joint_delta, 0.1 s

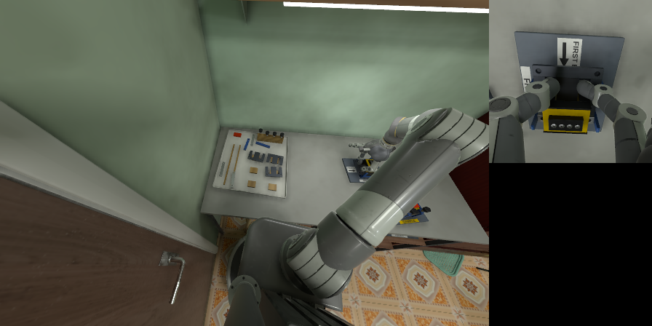R joints 35 54 6 76 -22 59 -56, 622 -350 67, 0 0 -100, 98 21 0, 22, tips 0 -27 176, 30 123 158, 0 19 178, -30 123 158. Torso joints 830. Base. Camera 7 173 835, 52 13 -85, 24 -97 0

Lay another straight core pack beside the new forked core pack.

R493483499526505488516504t500500500i500502499m500505500r500502499 B500500500
